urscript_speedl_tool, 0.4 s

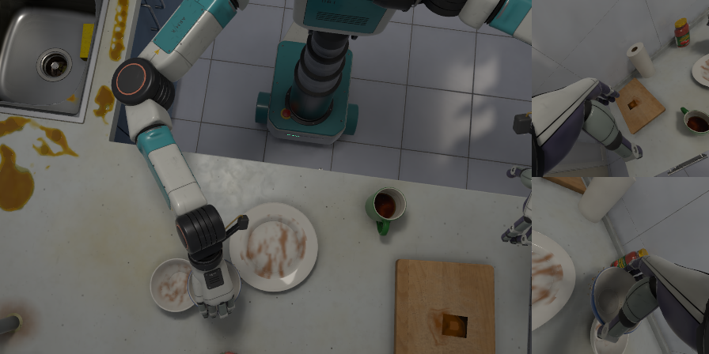R -99 1004 -71, -19 98 -8, 34 -1 -94, 93, tips 15 -13 120, 21 109 116, 4 108 122, -12 105 119, -29 99 100. L 431 777 77, 0 100 0, 13 0 99, 93, tips 15 10 122, 21 -103 119, 4 -105 123, -13 -106 119, -28 -102 98. Camera 1157, 1 99 16, 100 -1 0

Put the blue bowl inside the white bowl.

speedl(in_tool([-0.171, -0.045, 0.069, 0.06, 0.45, 0.32]), a=5) # right
rq_move(4) # right
set_thumb([0.000, 0.000, 0.000]) # right
set_index([0.002, -0.001, 0.002]) # right
set_middle([0.000, 0.000, 0.000]) # right
set_ring([0.000, 0.000, 0.000]) # right
set_little([0.000, 0.000, 0.000]) # right
speedl(in_tool([0.000, 0.000, 0.000, 0.00, 0.00, 0.00]), a=5) # left
rq_move(0) # left
set_thumb([0.000, 0.000, 0.000]) # left
set_index([0.000, 0.000, 0.000]) # left
set_middle([0.000, 0.000, 0.000]) # left
set_ring([0.000, 0.000, 0.000]) # left
set_little([0.000, 0.000, 0.000]) # left
